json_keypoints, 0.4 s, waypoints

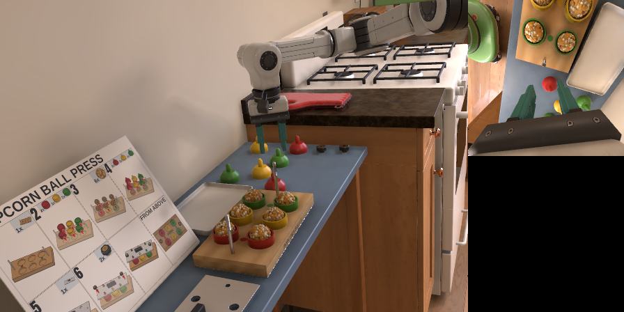R 747 -57 150, 0 0 -100, 94 35 0, 44. Base. Camera 389 1077 598, 36 -86 -36, -93 -33 -14
{"arm": {"points": [747.4, -57.4, 270.2, 717.3, -68.5, 150.2, 776.8, -46.0, 150.1]}, "base": [0.0, 0.0, 0.000]}

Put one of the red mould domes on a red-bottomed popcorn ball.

{"arm": {"points": [770.9, -109.7, 204.8, 744.0, -121.2, 84.8, 798.0, -98.9, 84.8]}}
